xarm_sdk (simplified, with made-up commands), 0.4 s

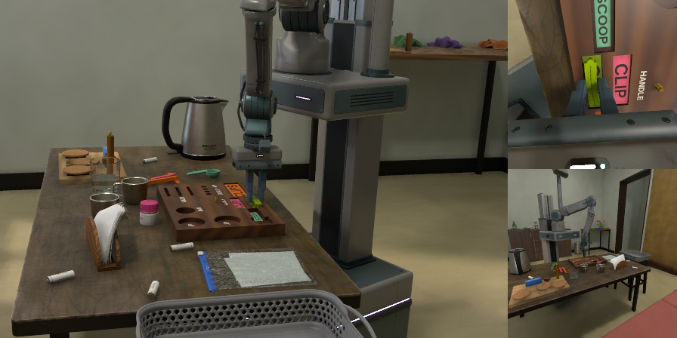R 311 131 45, 0 -1 -100, 92 -40 0, 17. Base. Camera 1274 1296 512, -61 -75 -26, -78 63 4
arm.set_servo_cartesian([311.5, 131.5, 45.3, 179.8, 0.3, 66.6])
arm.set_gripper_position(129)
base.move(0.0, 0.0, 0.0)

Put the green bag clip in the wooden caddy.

arm.set_servo_cartesian([311.5, 131.6, 42.2, 179.8, 0.3, 66.6])
arm.set_gripper_position(245)
